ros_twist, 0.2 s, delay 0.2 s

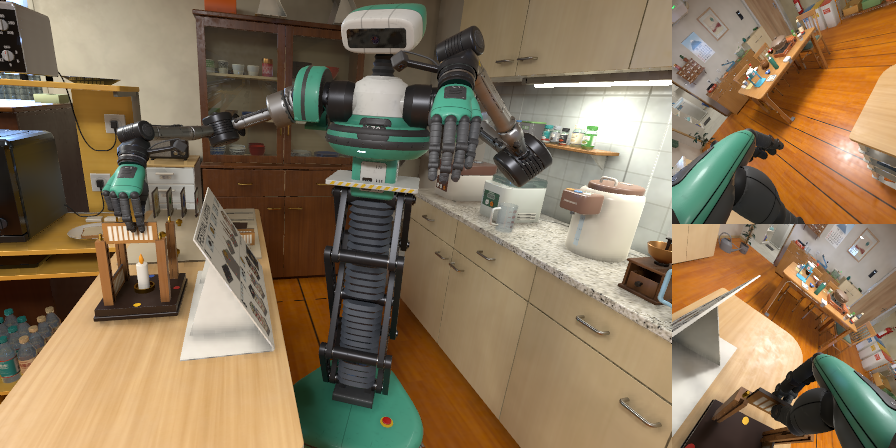R 493 -467 1067, 1 2 -100, 92 38 2, 0, tips 16 39 125, 25 53 126, 7 55 125, -10 43 56, -22 42 51. L 535 167 1268, 0 0 -100, -100 0 0, 96, tips 15 12 123, 21 -106 124, 4 -106 125, -13 -107 122, -28 -104 102. Base. Camera 1182 142 1367, -93 -20 -32, -23 97 6

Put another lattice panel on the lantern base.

right_twist: {linear: {x: -0.002, y: -0.002, z: -0.118}, angular: {x: -0.05, y: 0.01, z: 0.07}}
right_gripper: {position: 0.000}
right_thumb: {thumb_x: 0.000, thumb_y: 0.000, thumb_z: 0.000}
right_index: {index_x: 0.000, index_y: 0.000, index_z: 0.000}
right_middle: {middle_x: 0.000, middle_y: 0.000, middle_z: 0.000}
right_ring: {ring_x: 0.000, ring_y: 0.000, ring_z: 0.000}
right_little: {little_x: 0.000, little_y: 0.000, little_z: 0.000}
left_twist: {linear: {x: 0.000, y: 0.000, z: 0.000}, angular: {x: 0.00, y: 0.00, z: 0.00}}
left_gripper: {position: 0.096}
left_thumb: {thumb_x: 0.000, thumb_y: 0.000, thumb_z: 0.000}
left_index: {index_x: 0.000, index_y: 0.000, index_z: 0.000}
left_middle: {middle_x: 0.000, middle_y: 0.000, middle_z: 0.000}
left_ring: {ring_x: 0.000, ring_y: 0.000, ring_z: 0.000}
left_little: {little_x: 0.000, little_y: 0.000, little_z: 0.000}
cmd_vel: {linear: {x: 0.000, y: 0.000}, angular: {z: 0.00}}
